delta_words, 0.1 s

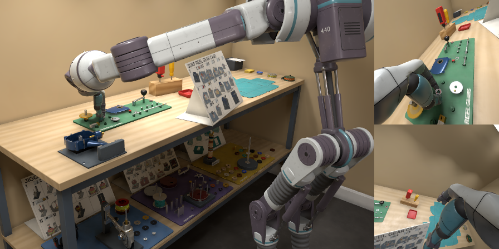R 165 18 1770, 0 100 0, -44 0 90, 119, tips 21 -14 152, 30 130 154, 6 130 155. L -365 554 1475, 13 99 4, 2 4 -100, 4, tips 21 -39 153, 24 -73 155, 9 -54 89. Base. Camera 584, 1 37 93, 100 -3 0

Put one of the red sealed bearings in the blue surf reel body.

R right 0t500500500 L right 1 up 10 close 4t501496499i501503499m500500496 B500500500
